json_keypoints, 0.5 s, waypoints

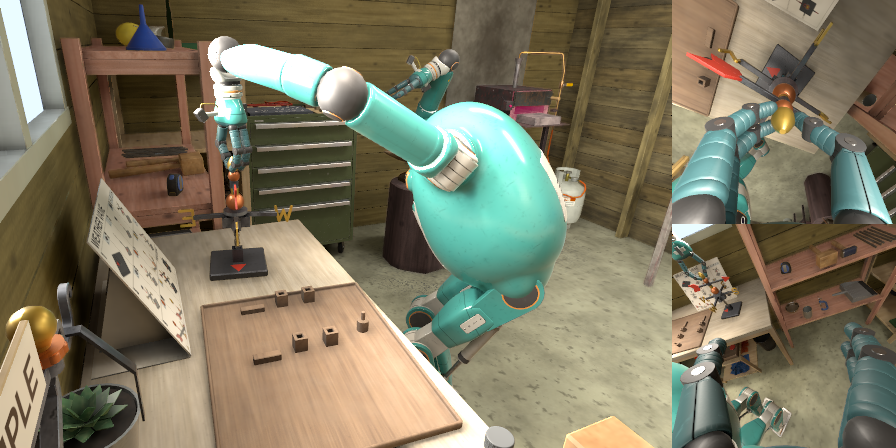R 286 -295 361, 70 51 -50, 48 -85 -21, 126, tips 0 -75 146, 12 74 147, -12 74 147. L 532 366 262, 0 1 -100, 87 -49 0, 15, tips 0 18 145, 12 -15 147, -12 -15 146. Base. Camera 20 1261 525, 26 -89 -37, -96 -29 2
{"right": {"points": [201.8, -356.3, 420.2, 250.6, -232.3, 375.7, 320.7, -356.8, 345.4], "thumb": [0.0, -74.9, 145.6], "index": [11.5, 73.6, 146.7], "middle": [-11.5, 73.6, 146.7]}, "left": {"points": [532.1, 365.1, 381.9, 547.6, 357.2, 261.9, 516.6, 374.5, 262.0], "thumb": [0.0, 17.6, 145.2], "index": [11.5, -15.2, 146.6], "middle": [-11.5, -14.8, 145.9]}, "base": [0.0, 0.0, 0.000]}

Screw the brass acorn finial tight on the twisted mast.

{"right": {"points": [201.0, -355.7, 420.9, 249.9, -231.7, 376.4, 319.9, -356.3, 346.0]}, "left": {"points": [532.3, 365.6, 383.1, 536.9, 356.7, 263.1, 528.1, 375.1, 263.1], "thumb": [0.0, 3.5, 139.1], "index": [11.5, -2.2, 141.6], "middle": [-11.5, -5.7, 141.7]}, "base": [-0.1, -0.3, 0.000]}
